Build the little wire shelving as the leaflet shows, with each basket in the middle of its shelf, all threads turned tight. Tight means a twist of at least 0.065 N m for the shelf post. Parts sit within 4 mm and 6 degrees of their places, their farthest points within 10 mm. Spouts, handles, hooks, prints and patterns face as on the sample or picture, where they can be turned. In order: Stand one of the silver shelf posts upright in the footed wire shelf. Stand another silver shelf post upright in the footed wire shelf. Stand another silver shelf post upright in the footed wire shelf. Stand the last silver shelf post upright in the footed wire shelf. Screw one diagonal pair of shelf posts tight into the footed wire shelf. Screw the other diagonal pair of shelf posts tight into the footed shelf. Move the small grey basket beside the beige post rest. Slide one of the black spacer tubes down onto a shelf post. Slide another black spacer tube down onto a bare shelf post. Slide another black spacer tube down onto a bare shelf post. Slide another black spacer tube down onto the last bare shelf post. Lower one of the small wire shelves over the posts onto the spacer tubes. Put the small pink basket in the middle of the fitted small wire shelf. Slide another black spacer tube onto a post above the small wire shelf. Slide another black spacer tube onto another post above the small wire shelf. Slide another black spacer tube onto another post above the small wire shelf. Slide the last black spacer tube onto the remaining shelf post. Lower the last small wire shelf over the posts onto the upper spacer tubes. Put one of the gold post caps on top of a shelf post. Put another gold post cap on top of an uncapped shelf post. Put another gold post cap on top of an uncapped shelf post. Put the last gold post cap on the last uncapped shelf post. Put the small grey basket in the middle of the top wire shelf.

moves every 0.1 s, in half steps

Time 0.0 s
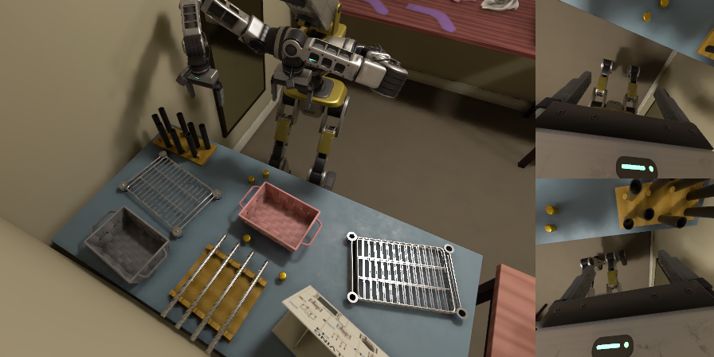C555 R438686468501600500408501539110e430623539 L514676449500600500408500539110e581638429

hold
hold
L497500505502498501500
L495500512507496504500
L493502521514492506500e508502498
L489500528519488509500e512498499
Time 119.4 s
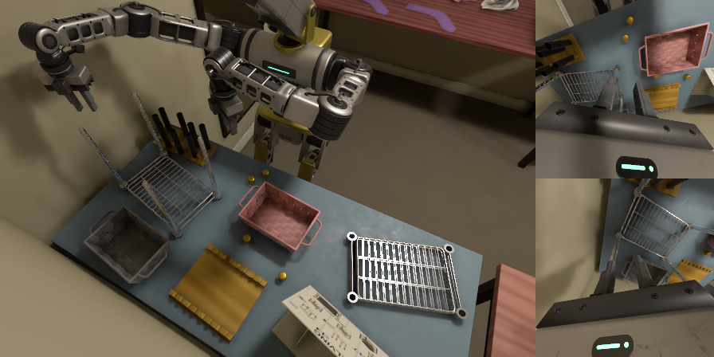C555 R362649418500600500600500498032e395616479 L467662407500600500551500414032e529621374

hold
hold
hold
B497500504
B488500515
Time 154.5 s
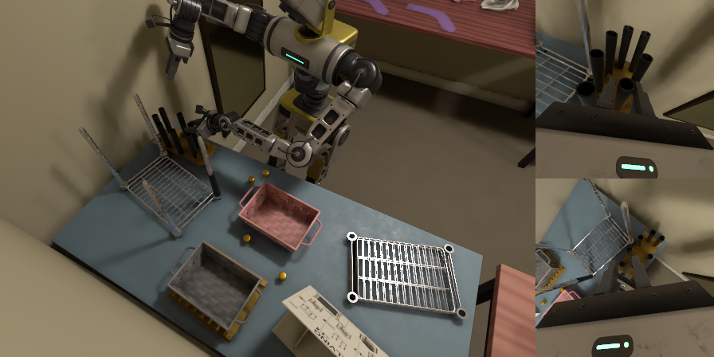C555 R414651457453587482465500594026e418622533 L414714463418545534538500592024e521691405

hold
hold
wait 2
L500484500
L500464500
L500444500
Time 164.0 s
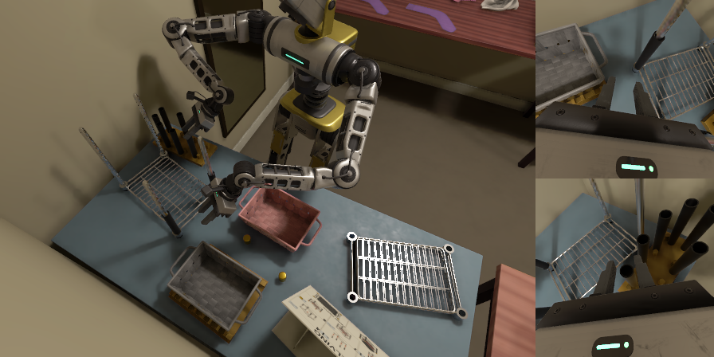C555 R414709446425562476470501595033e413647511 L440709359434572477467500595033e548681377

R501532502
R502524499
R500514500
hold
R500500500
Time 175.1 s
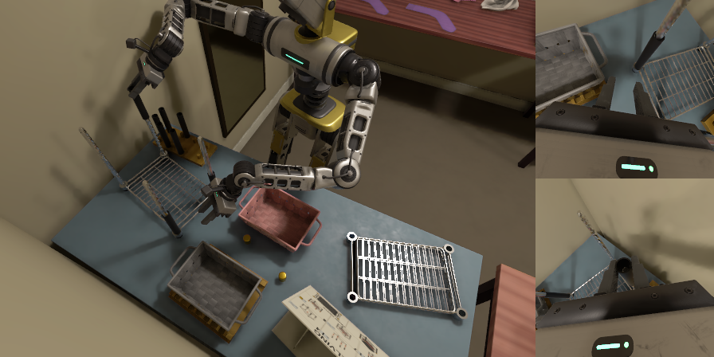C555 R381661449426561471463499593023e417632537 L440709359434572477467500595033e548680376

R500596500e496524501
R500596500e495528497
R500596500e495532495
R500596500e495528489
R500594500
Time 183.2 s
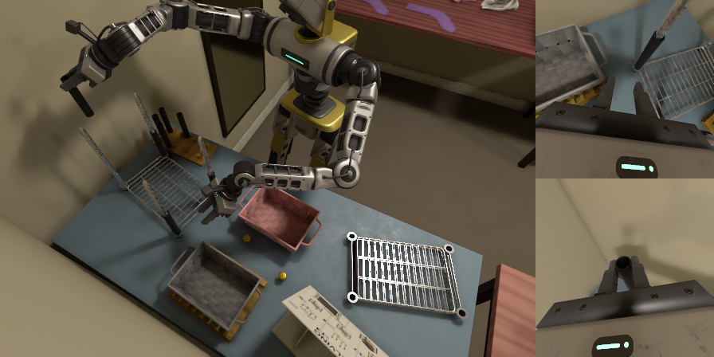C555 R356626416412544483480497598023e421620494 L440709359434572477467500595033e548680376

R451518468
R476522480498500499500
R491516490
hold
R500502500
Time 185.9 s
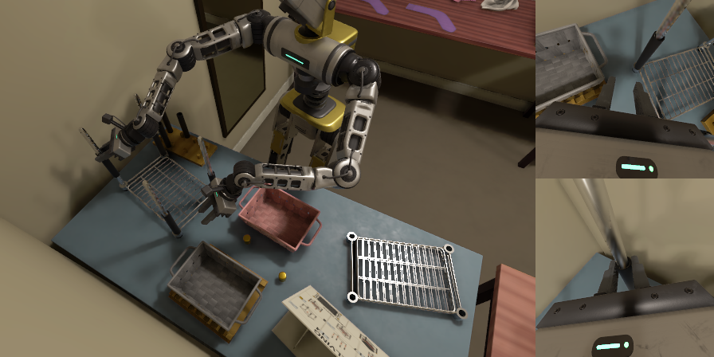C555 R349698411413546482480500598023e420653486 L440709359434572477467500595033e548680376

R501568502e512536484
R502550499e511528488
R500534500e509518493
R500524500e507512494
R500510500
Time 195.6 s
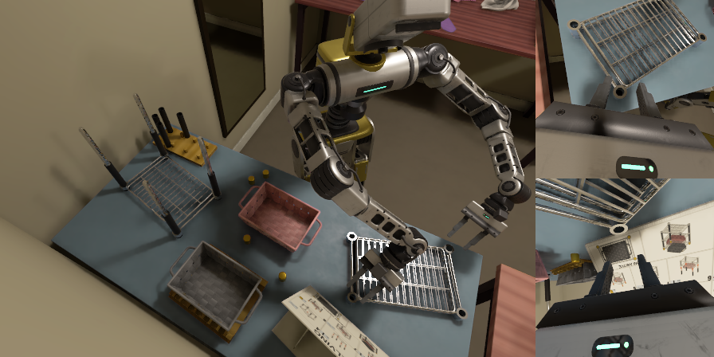C555 R554725303438564455559501419043e533652354 L640726340443571458441500581044e681682435

hold
hold
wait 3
R500512500 L502512499
R498526501 L502526499
R498540501 L499540498
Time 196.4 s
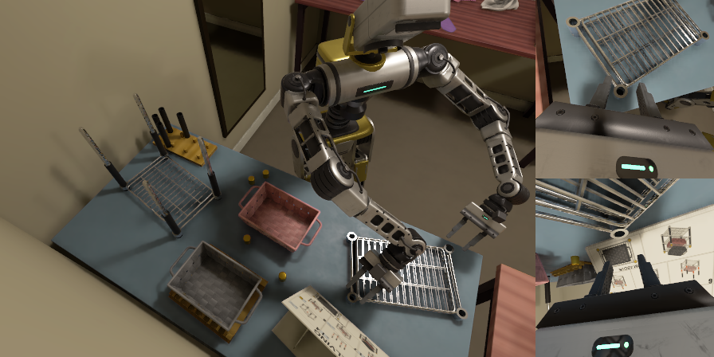C555 R554728303438564455559500419043e533654354 L640729340443571458441500581044e680683435

R500544500 L502546499500502500500
R500540500 L502542499
R500532500 L500530500
R501524502 L500524500
R500518500 L500518500
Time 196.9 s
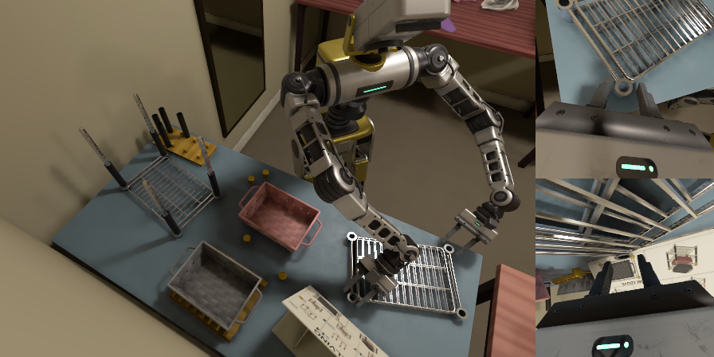C555 R554737303438564455559500419043e536661356 L640739340443571459442500581044e677687434

R500510500 L500510500
hold
hold
R500500500500500500480 L500500500500500500479
hold
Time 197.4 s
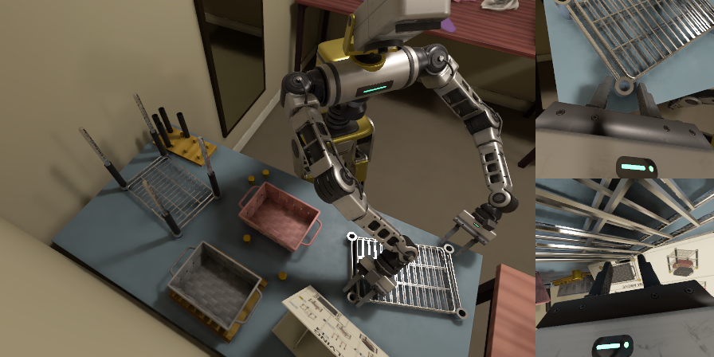C555 R554739303438564455559500419032e536662357 L640740340443571459442500581038e677687434

R500500500
hold
hold
R500500500500500500492 L500500500500500500492
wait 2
R500484500 L500484500
R500468500 L500468500
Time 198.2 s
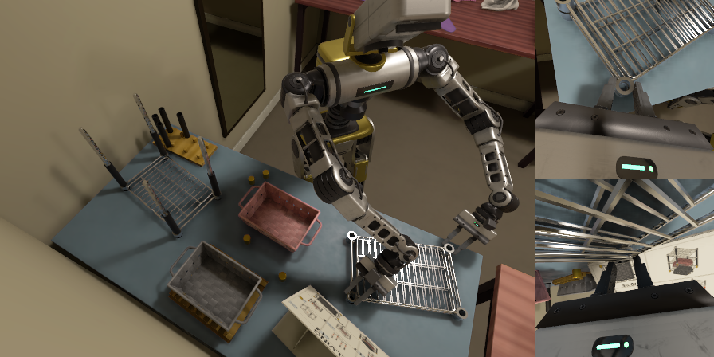C555 R554738303438564455559500419030e536662356 L640739340443571459442500581030e677687434

R501452498 L499452498
R499444498 L498444501
R498432494500498500500 L494432500500498500500
R493422490500496500500 L487422499500496500500e519468501
R488416480500494500500 L477416500500492500500e519466501
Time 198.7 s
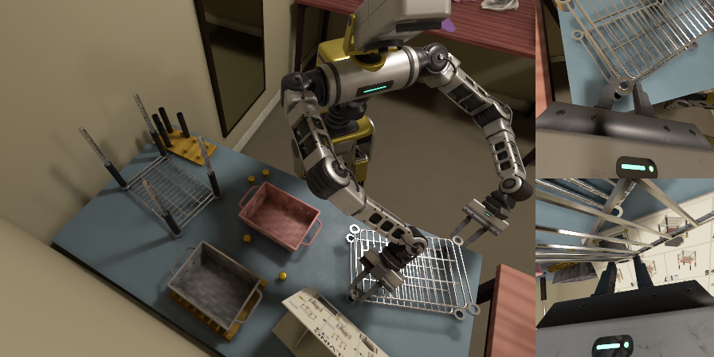C555 R553719301439564453561500421030e530650353 L638720340444571457440500580030e681681434

R485414471500490500500 L469414501501490502500e516470498
R481414462500488500500 L458414499501486502500
R477416457500484500500 L452416499499484502500
R476420451500482500500 L444418499499482502500
R475422449502482499500 L439420499499482502500
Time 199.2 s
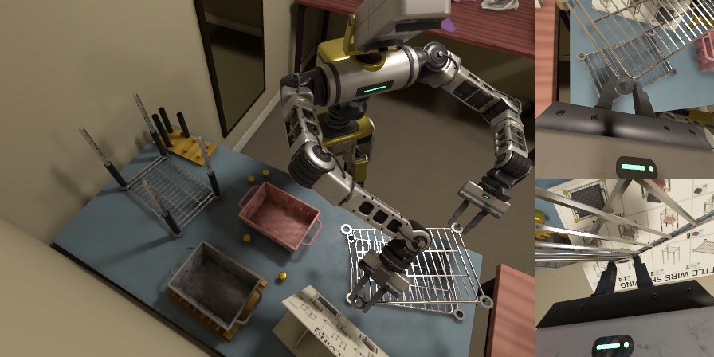C555 R547698290446564446571500429030e518636352 L627700340451572451430500571030e684674431

R474424447501482502500 L435422498497482503500
R474426445501480502500 L433424498497480503500
R474426445501480502500 L430424495497480503500
R474426447501482502500e477470509 L429426493497482503500
R475428449501482502500e482470509 L427426494497482503500
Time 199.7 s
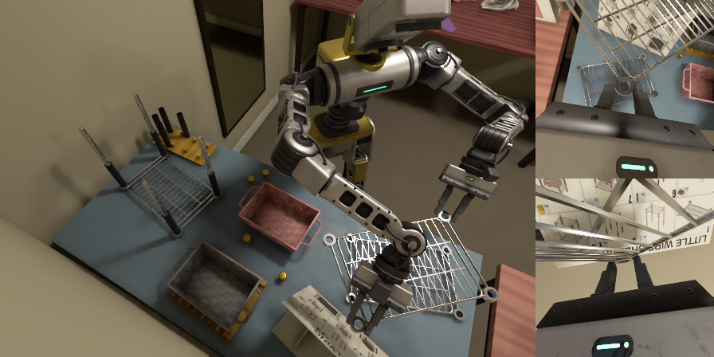C555 R539676273459564435584500446030e508627354 L607677339463572442416500554030e678668417

R474428451501482502500 L427426492497482503500
R472428454501484502500 L428426489497484503500
R473428456501486502500 L432424486497486503500
R471426458501488502500 L435424483497488503500
R469424463499492502500 L439424482495490504500
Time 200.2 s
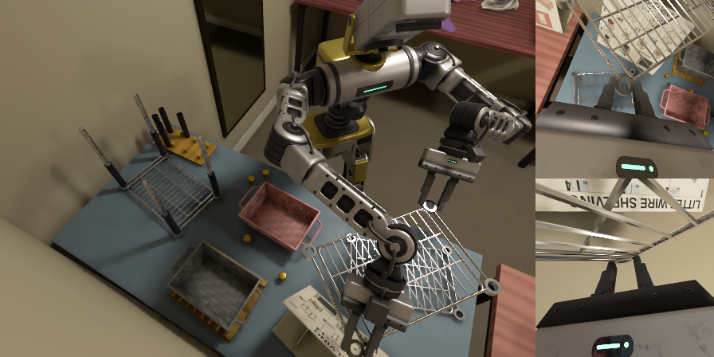C555 R532658261469565431591500459030e504621356 L589659336471572437409500542030e662655397

R468428469499494502500 L446428484495494504500
R471434477499496502500 L454432484496496501500
R479450483 L467448487496498501500
R487466489 L481466491
R495484497 L492482494
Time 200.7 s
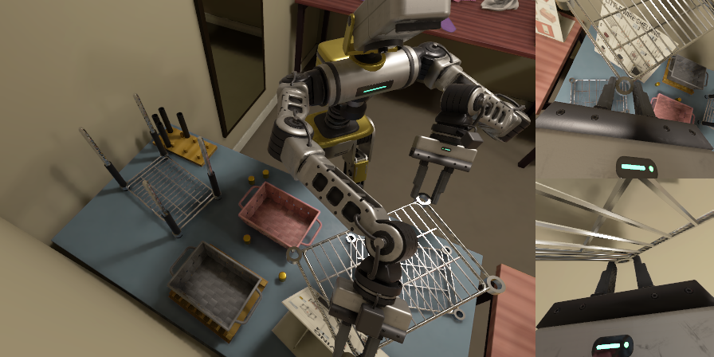C555 R525642255472565429593500463030e506619357 L578644332474572436407500538030e649644390

hold
hold
B499500499
B497500493
B493500482
B489500469
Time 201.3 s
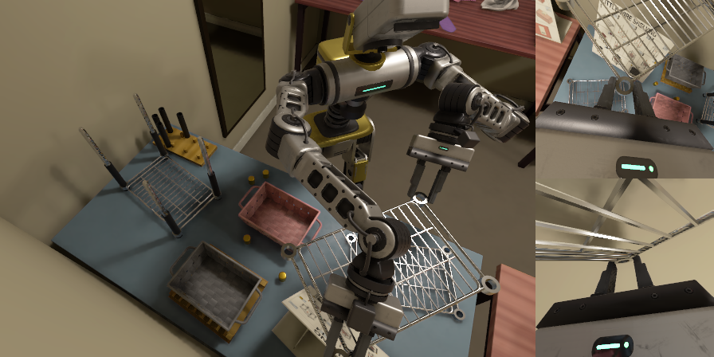C555 R519642257469565430592500460030e503619360 L575643333472572437408500540030e647643389

R499500502 L494496502 B484501457
R499500502 B480501446
R499500504 B477501438
B475501432
R501502504500502500500 B474502428
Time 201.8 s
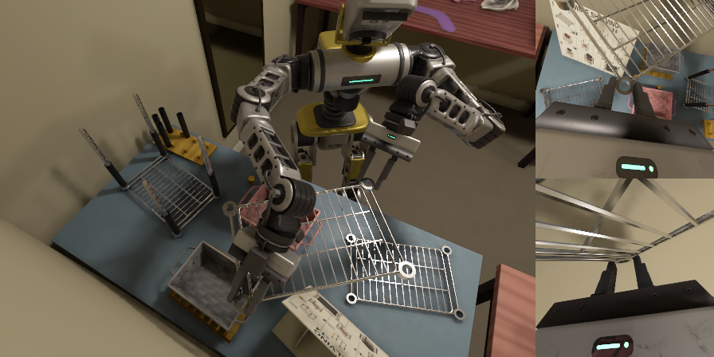C555 R481642279457564437583500444030e482619386 L550643343461572443418500557030e628643384

B473502426
L501496502 B473502427
B475502430
B477502436
B479501443
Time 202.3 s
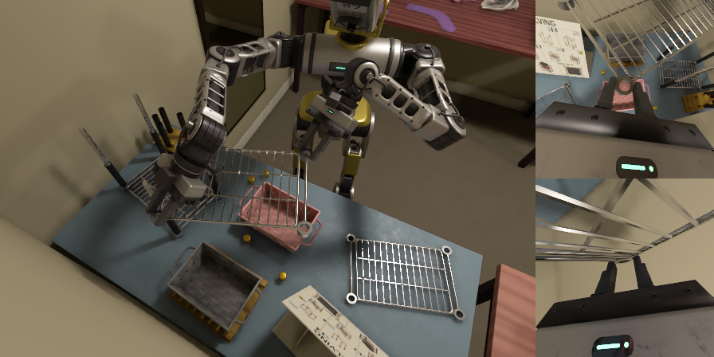C555 R430642328440564452562500422030e464619425 L515643368446572457438500579030e604643384

B483501452
R504500499 B487501463
L501498498 B491500476
R507500496 B496500489
R505500496 L501498498 B502500492
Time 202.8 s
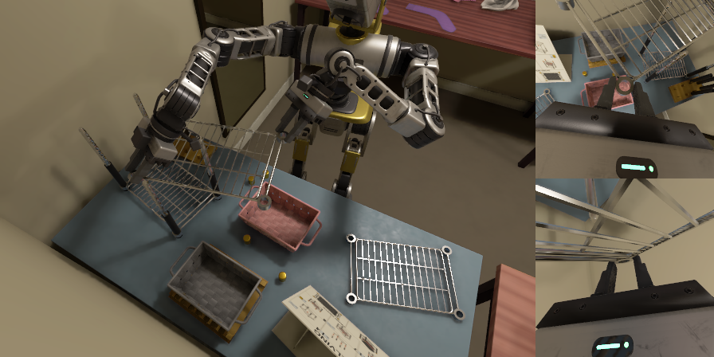C555 R414642351435564460552500415030e460619444 L503643381441572464448500586030e594643385

R505502496 L501498498 B509500483
B515499468
R497502503 B522499454
R497500505 B527499443
R499500502 L496498501 B531498435
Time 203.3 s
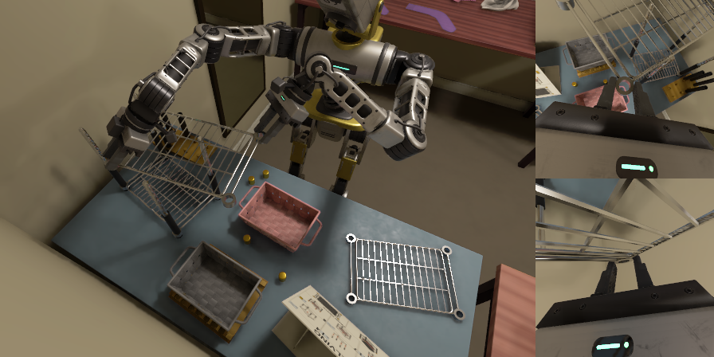C555 R397642362431564468542500409030e451619450 L489643382437572471458500591030e576643374

R501500502 B532498431
B533498431
B531498434
L501496502 B528498440
B523499450
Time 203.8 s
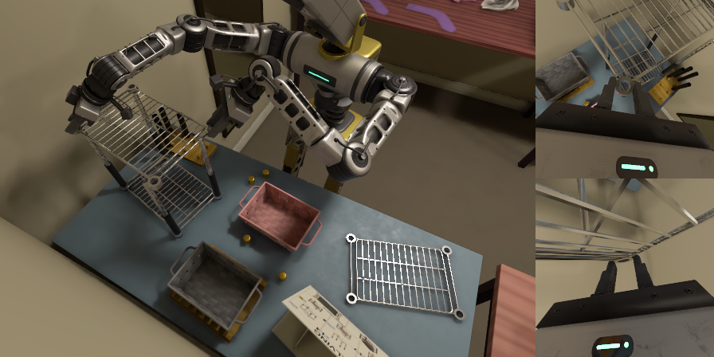C555 R359642397424565489515500401030e437619465 L453644390431572490485500599030e539643359

L502494501 B518499463
R506496498 B511499477
R505496496
R505496496 L504496499
hold
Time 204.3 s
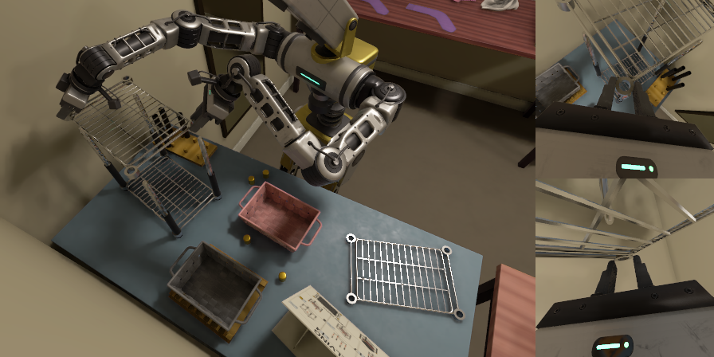C555 R351642408424565495507500400030e434619469 L444643394431572495493500600030e527643357

hold
hold
hold
hold
hold
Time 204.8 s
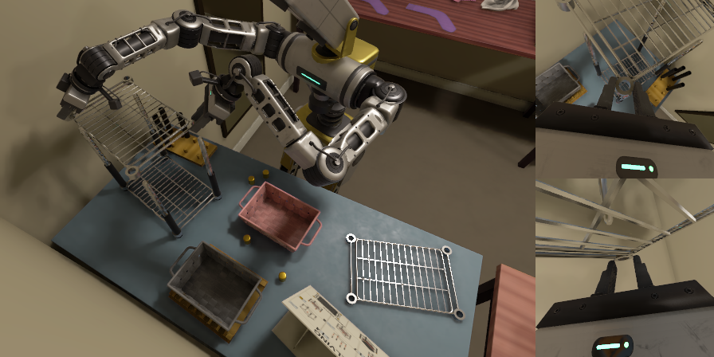C555 R351642408424565495507500400030e434619469 L444643394431572495493500600030e527643357

R501500502 L501500502500500500500
R500508506500500500500 L500508508
R498518513 L498522515
R495532520500498500500 L496534524
R496538522 L496540528500498500500
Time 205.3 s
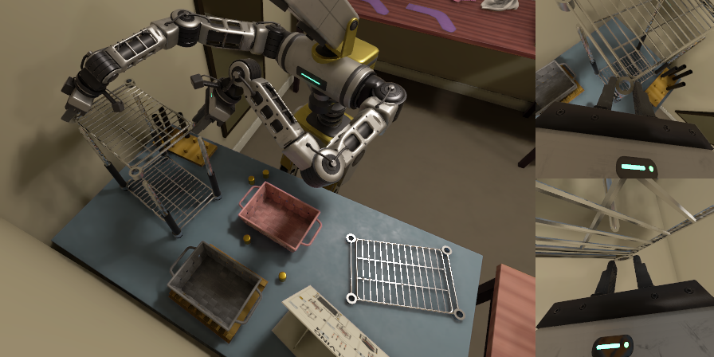C555 R350648411424564494508500400030e432620473 L443649398431572494492500600030e526646357

R498534513 L499534519
R500524506 L502526506
R501512502 L502514499
hold
hold
hold
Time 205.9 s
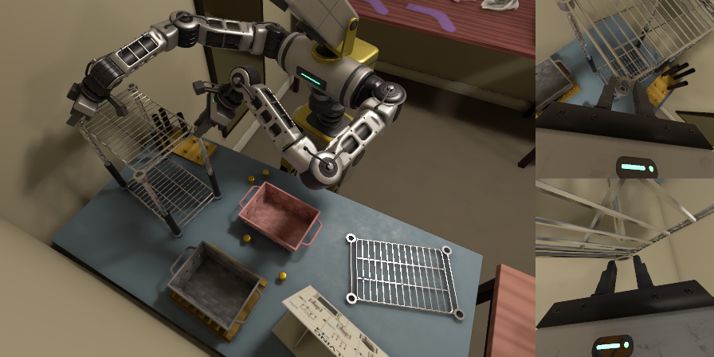C555 R350653412424565494508500400030e431623476 L443654399431572494491500600030e526649358

hold
hold
L502498501
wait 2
R502510499498500501500 L502510501498500501500
R502520499 L504522501
R500528500498500501500 L502528501498500501500
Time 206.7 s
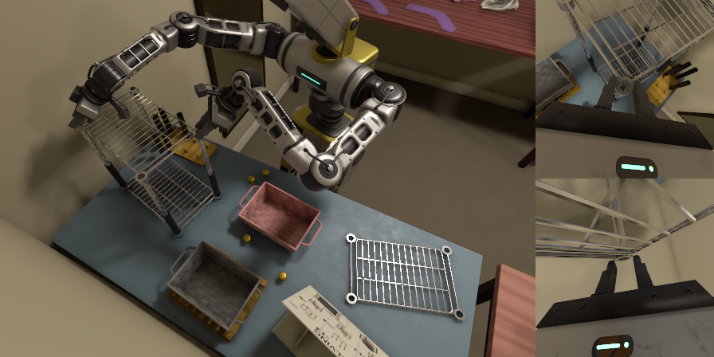C555 R350656412424564493509499400030e430624477 L443658400431572493491501600030e526651358

R501530502 L502530499
R501538502 L504536501
R502546499 L504546501
R501562502e494520502 L504562501
R501578502e493528498 L504576499
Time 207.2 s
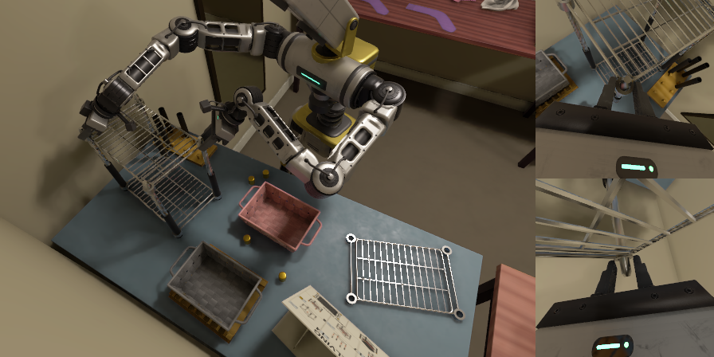C555 R350670412424564492509499400030e429628478 L443672400430571493491502600030e529659357

R501586502e495532497 L504584499
R501588502e495538495 L504586501
R501586502e496540493 L506586500
R501582504e497538490 L506584500
R501572504e499532490 L506572500
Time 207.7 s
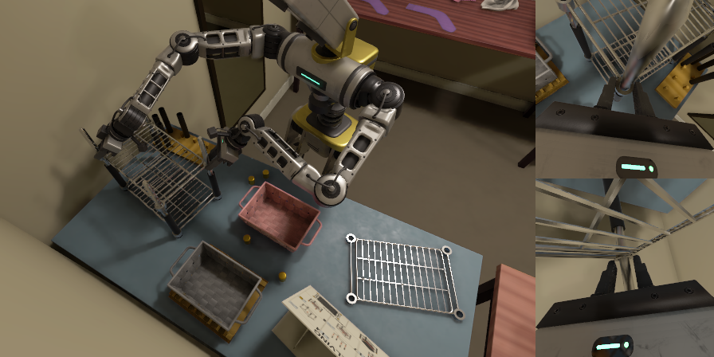C555 R350692412424564493509499400030e428638476 L443694400430571493491501600030e534672357

R501556504e501526489 L508556500e511514501
R501540504 L508540500e512516499
R501528502 L508528498e511518501
R501512502 L508514500
hold
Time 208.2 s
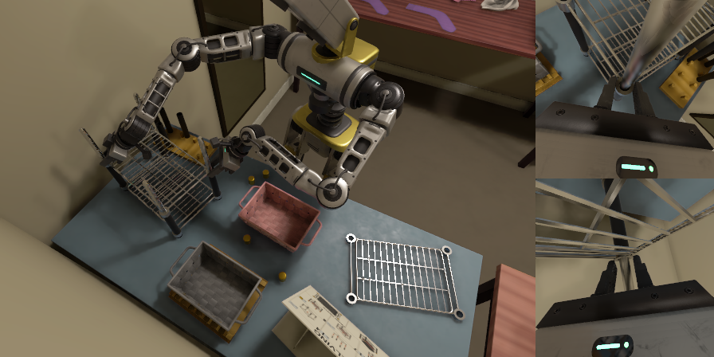C555 R350702412423564493509500400030e428643474 L443704400430571493491500600030e537677358

hold
hold
R501506502498500499514 L508502498497500497514
L508500498
R500500500
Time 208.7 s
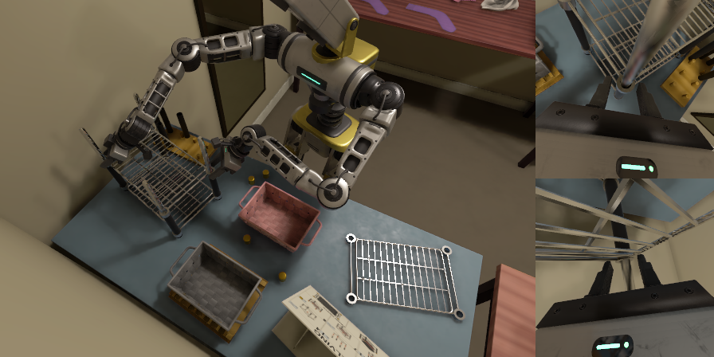C555 R350702412423564493509500400044e428643474 L444704399430571493491501600044e537677358

hold
hold
hold
R508486500 L507486502
R521470500 L518468503
R534454503500502500500 L527452501
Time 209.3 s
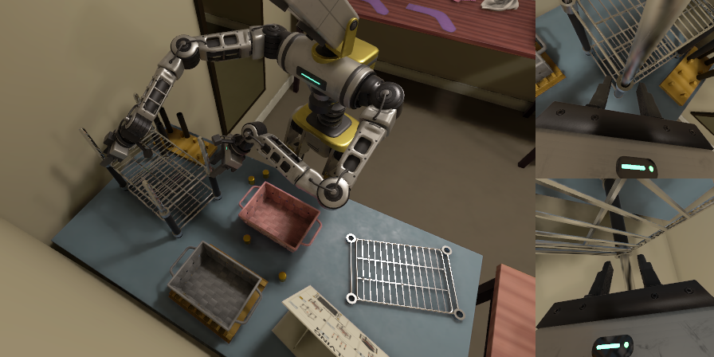C555 R352699412423564493509499400044e427641477 L446700400430571493491502600044e537675357

R545444504499504498500 L537442498
R562438505497508497500 L552434485501498498500
R578436505495514495500e503454526 L565432473502496493500
R589438506494518493500e507454517 L573442456502494491500e544460458
R595444506493520491500e507460510 L579454440503494489500
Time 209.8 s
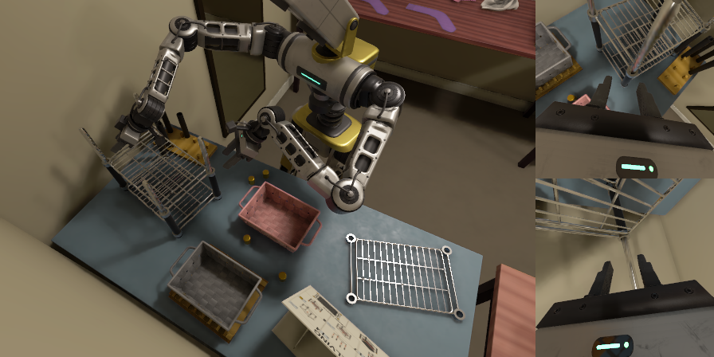C555 R368684413425566496501496400044e428630484 L459685396433573492489501599044e544667349

R599450505491520490500e508464506 L580464431503492489500
R601454504490522488482 L579474427504492486500
R605460505490522488500 L578480424504492486500
R607466505490522486500 L579484419502490487500
R609470502488522487500 L578488417502490485500
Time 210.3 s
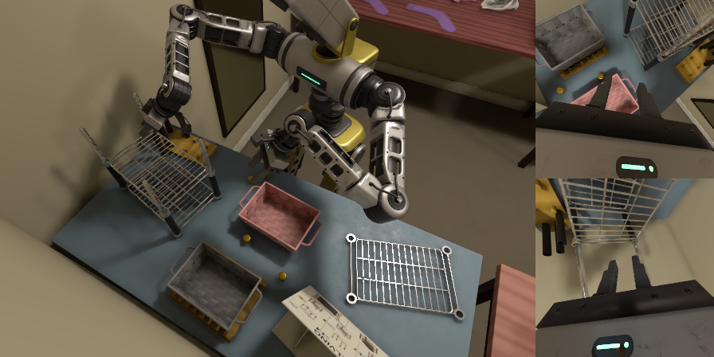C555 R399670415432574505479487403026e430621485 L484676374443581489481499598044e567661340

R610474500488520487500 L576488418504490484500
R612480499488520487500 L576490418502490487500
R616486498485520485500e518466474 L577490420503490489500
R615494496485518485500e523454473 L577490420503492489500
R616500492485516484500e529452469 L577488420501492489500
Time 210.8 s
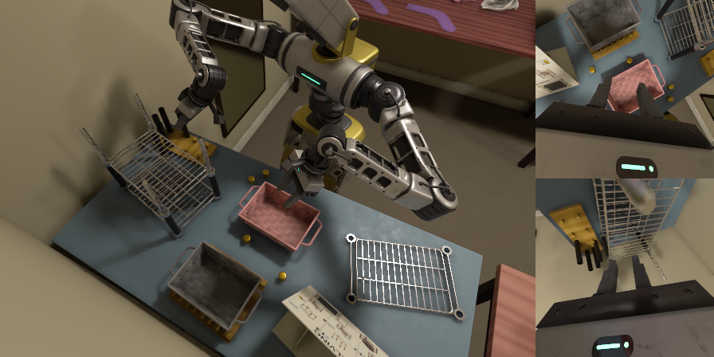C555 R430665416442582506460478411026e434613479 L505673351454588488473499596044e593655340

R616508490487516483500e527464463 L575486420499492490500
R615514488487514483500e521482459 L574484423500494492500
R614520484487512483500e518494453 L570482430500496494500
R613528480486510481500e519500449 L560482441501498496500
R610536477486506481500e521504444 L544486456
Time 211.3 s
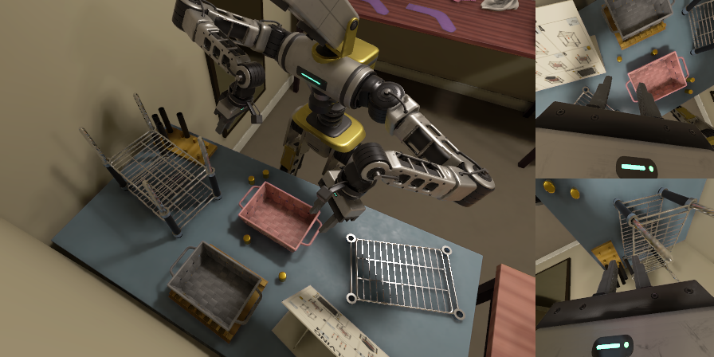C555 R462669412456590500446474420026e440608467 L525668332461591486468501595044e612649346

R605542474487504483500e523510441 L529490471
R602548471489502482500e526518437 L515494487
R599554468491500482500e525526435
R592560465491498482500e523542433
R587564463491496482500
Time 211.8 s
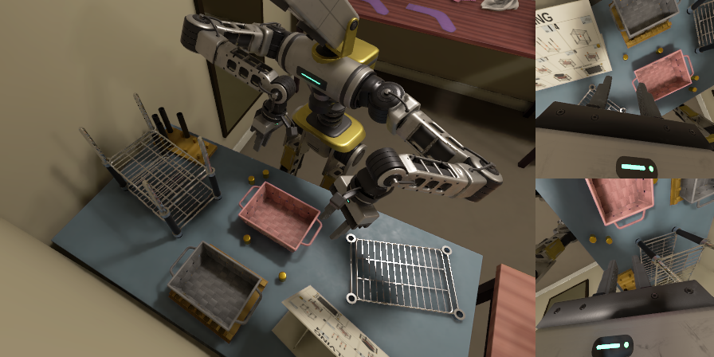C555 R489683404471595492441475423026e447614449 L529667328461591486468501595044e615647348

R583570462493496483500
R576574460496494485500
R569580457496492485500
R561584460496492487500
R546582464497492490500
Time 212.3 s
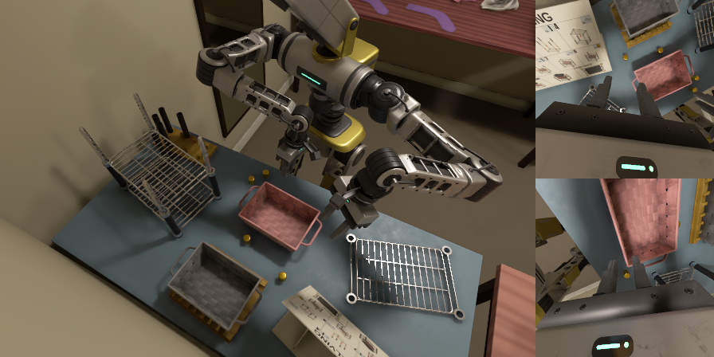C555 R510704393485598486442480421026e457630433 L529667328461591486468501595044e615647348

R531576468496492493500
R515560479e515532485
R503540489499498498500
R498518494
hold
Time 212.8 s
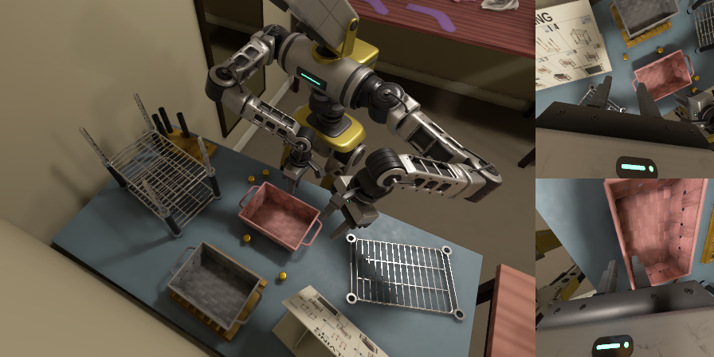C555 R514718388490598485444481419026e461638429 L529667328461591486468501595044e614648348

R500500500
hold
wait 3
R498516499
R496532495
R496548493
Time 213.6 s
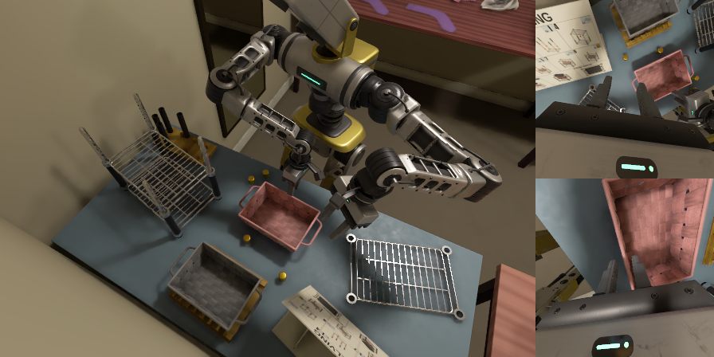C555 R514721388489598485444481419026e461641429 L529667328461591486468501595044e614648348

R496556493 L499500498
R496550493
R496540493
R495530495
R497522497
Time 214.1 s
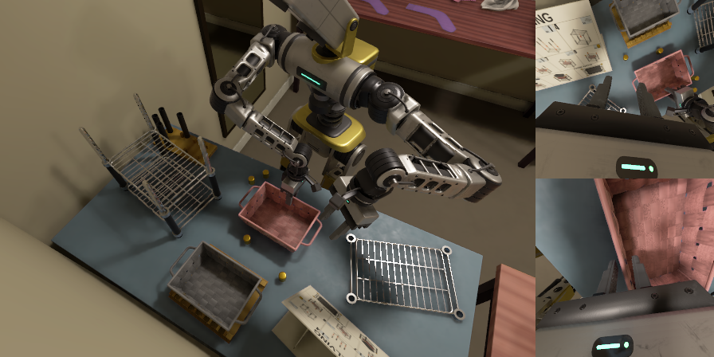C555 R513734386489598485444481419026e463649428 L529667328461591486468501595044e614648348

R499512498
hold
R500500500
R500500500500500500497
hold
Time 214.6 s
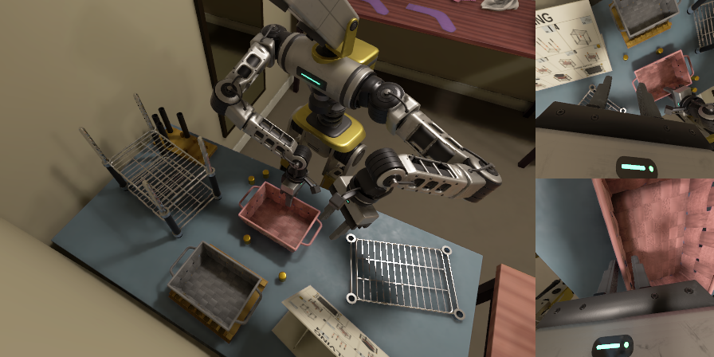C555 R513735386490598484444481419023e463650428 L529667328461591486468501595044e614648348

R500500500500500500497
hold
R500500500500500500497
hold
R500500500500500500497
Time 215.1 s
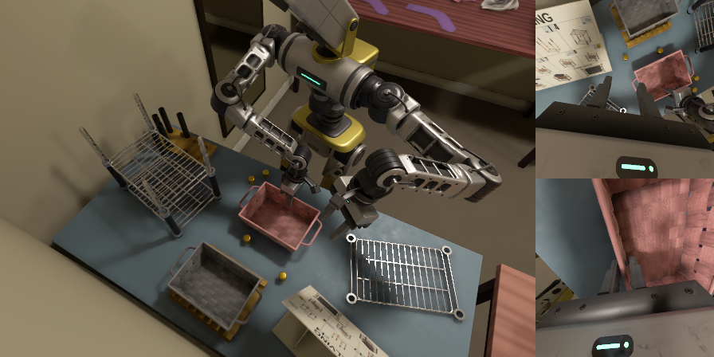C555 R513735386490598484444481419017e463650428 L529667328461591486468501595044e614648348

hold
R500500500500500500497
hold
R500500500500500500497
hold
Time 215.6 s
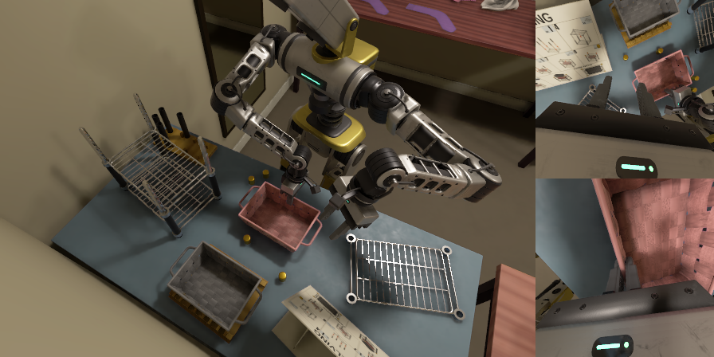C555 R513735386490598484444481419006e463650428 L529667328461591486468501595044e614648348

R500500500500500500497
hold
hold
hold
R500482500
R500462500500500500507e494468502
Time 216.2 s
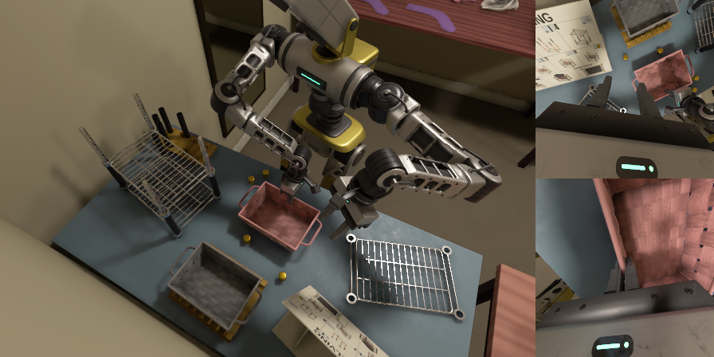C555 R513734386490598485444482419003e462649428 L529667328461591486468501595044e614648348

R498440499
R497424497
R492408494
R485396492
R479392493
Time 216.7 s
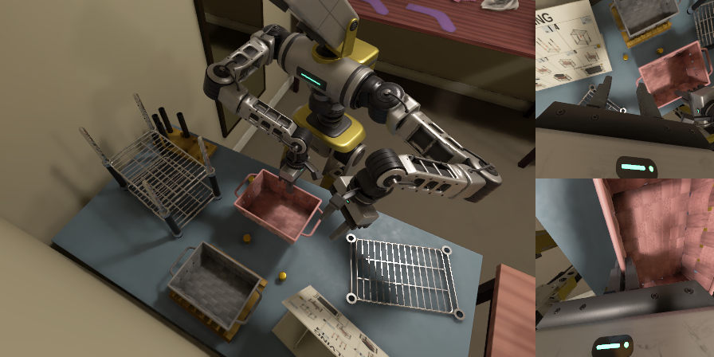C555 R511712385490598485444482419004e459636431 L529667328461591486468501595044e614648348

R476392496e482438526
R473392499499502502500
R468392503
R462396507500502500500
R459398510
